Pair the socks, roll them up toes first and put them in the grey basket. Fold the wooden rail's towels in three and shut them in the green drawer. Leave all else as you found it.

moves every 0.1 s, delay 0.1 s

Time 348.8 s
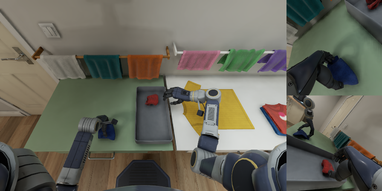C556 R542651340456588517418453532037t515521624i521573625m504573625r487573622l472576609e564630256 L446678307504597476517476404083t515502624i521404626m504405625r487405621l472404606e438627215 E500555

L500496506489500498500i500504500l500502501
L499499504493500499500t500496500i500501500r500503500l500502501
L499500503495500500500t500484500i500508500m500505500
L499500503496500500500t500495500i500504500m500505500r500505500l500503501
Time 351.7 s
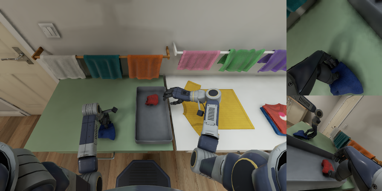C556 R542651340456588517418453532037t515521624i521573625m504573625r487573622l472576609e564630255 L445683313507590458516457411020t515470624i521436625m504435625r487440622l472438610e455632235 E500555

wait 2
Lt500501500
hold
L501500499i500499500r500499500l500499500
L501501499t500501501m500499501r500496500l500496500
L501501499501500500500t500506501i500492501m500493501r500490500l500491500
L500500500503500500500t500504500i500495500m500495500l500493500
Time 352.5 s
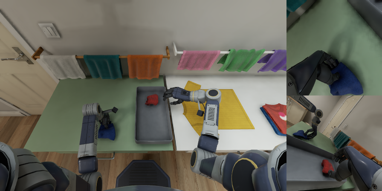C556 R542651340456588517418453532037t515521624i521573625m504573625r487573622l472576609e564630255 L445684313507590458516457411022t515472624i521435625m504434625r487438622l472436610e454632235 E500555

L499500501504500500500t500509500i500491500m500491500r500489500l501490500
L499500501504499501500t500503500i501495500m499494500r500495500l500495500
L500500501504499501500t500507500i501489500m499489500r500492500l500491499
L499500501505500501500t500501500i501493501m499494500r500498500l500497499
